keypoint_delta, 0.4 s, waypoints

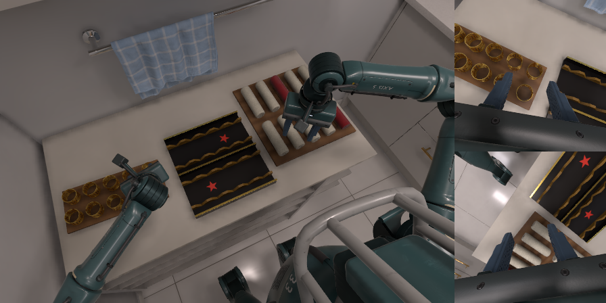R 188 611 356, -3 100 -8, -97 -1 25, 54. L -244 719 286, -38 76 52, 81 0 59, 55. Base. Camera 893, 0 90 44, 100 0 0

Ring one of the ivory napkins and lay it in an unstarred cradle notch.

R519534519441497454493496533 L500520500 B500500500
